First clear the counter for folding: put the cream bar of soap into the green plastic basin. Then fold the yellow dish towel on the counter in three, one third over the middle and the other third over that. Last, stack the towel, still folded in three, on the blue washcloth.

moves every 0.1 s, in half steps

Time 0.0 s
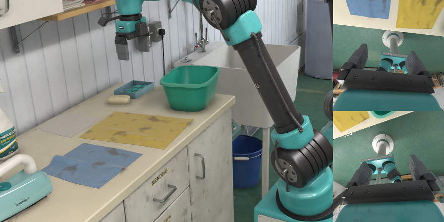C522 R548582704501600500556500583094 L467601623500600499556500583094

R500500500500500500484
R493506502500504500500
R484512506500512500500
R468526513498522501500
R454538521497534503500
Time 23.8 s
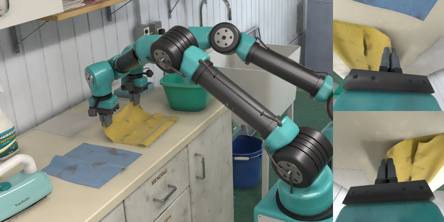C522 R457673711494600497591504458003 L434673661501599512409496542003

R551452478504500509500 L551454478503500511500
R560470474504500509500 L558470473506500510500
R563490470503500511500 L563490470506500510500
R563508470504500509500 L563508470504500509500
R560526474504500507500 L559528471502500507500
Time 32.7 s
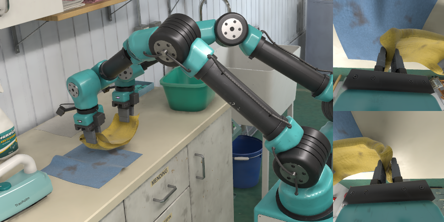C522 R451669651496600492548509587016 L426668612504600508548491587016

R434516416 L429516419498504501500
R442526426502502500500 L437526429498504501500
R452536437504502499500 L447534440498502501500
R466544455 L463542458495502503500
R478548472502502499500 L476546473
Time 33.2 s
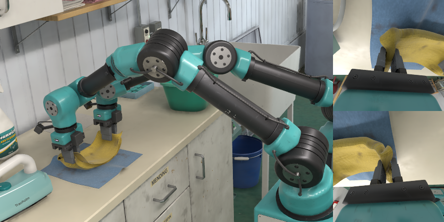C522 R438678635497600494550506586016 L412677595503600505551494586016

R487544486 L487544486498500501500
R494534492 L493534494
R498522500502500500500 L500524500
R500516500 L500516500
R500508500
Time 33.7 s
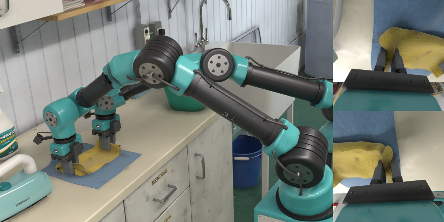C522 R436685633497600496550505586016 L411685594503600505550495586016

hold
hold
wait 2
R501500502500500498510 L499502496498500501510
R504498507501500496512 L498502491495500503512
R509500513 L495500486
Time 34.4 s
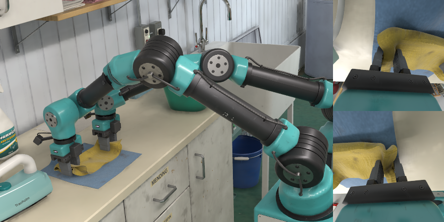C522 R437685634498600496550504586028 L411685593502600503551497586028

R512500519 L492500484
R515500524 L488500481
R516500527 L487500478
R516496527502500500497 L487496478500500500497
R512492526502500500504 L486492480500500500504
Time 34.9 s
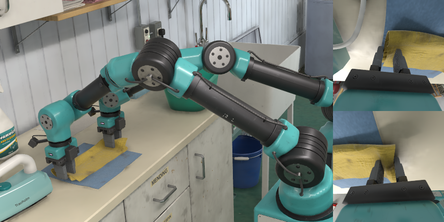C522 R441685640498600497550504586026 L408684588501600503550497586026

R510482519500500500500 L491484485
R507472512500500500511 L494472490500500500510
R503452505 L497452495
R502434500500500500515 L500436498500500500515
R508418494 L511420497
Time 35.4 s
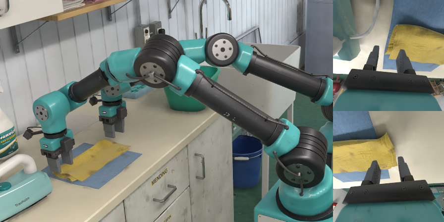C522 R442674643498600497550504586049 L406674585501600503551497586049

R518412486 L521410491
R529418474 L536416486
R539430468 L547430483
R544446463 L553448478
R544464465 L550466479
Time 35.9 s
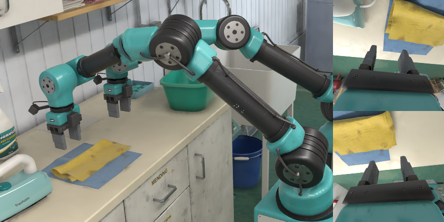C522 R451654636498600497550504586055 L416654581501600503551497586055

R532480471 L539482485
R523490483 L528490488
R510498492 L514498495
L504498499
hold
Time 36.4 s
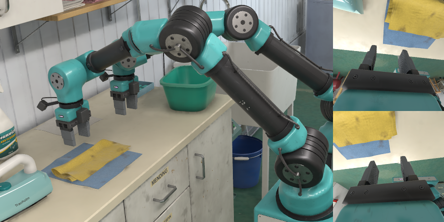C522 R456651632498600497550504586055 L423651579501600503551497586055

R500500500
hold
hold
hold
hold
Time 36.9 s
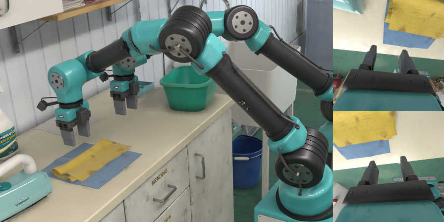C522 R456651632498600497550504586055 L423651579501600503550497586055

hold
hold
hold
hold
hold
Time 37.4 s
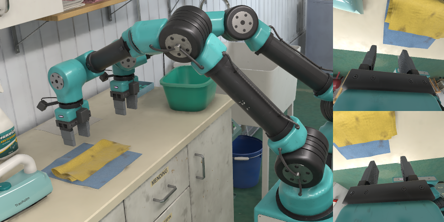C522 R456651632498600497550504586055 L423651579501600503550497586055

done
